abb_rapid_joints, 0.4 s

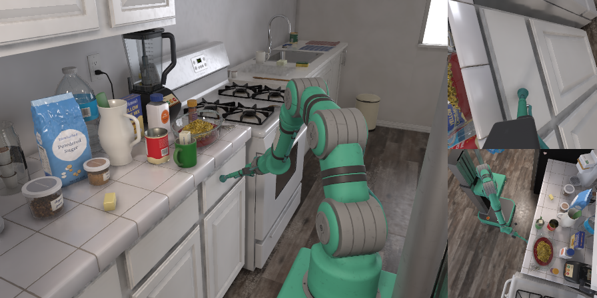R joints 55 35 38 75 99 46 -66, 632 -498 800, 83 -15 -53, -52 9 -85, 40. Torso joints 529. Camera 1 684 1553, 42 -81 -42, -89 -45 -2
MoveAbsJ [54.9,34.8,37.7,75.3,98.9,46.1,-66.1], vmax, fine, tool0;
g_MoveTo 40.0;
Set_torso [528.5];

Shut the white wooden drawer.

MoveAbsJ [54.6,35.9,35.8,76.2,99.4,45.9,-66.4], vmax, fine, tool0;
